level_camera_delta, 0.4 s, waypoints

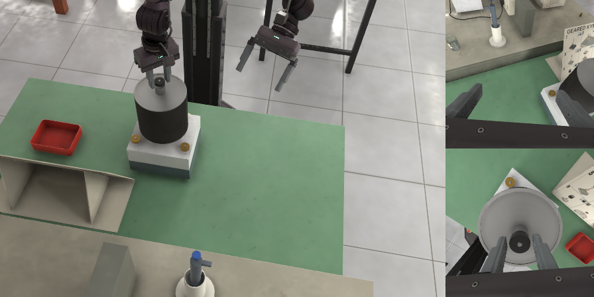R -141 916 917, 0 100 1, -84 0 -54, 38. L 128 846 871, -44 64 -63, -82 0 58, 110. Base. Camera 2025, 3 80 60, 100 -4 0

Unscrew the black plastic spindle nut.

R500501500500602501500 L500500500 B500500500
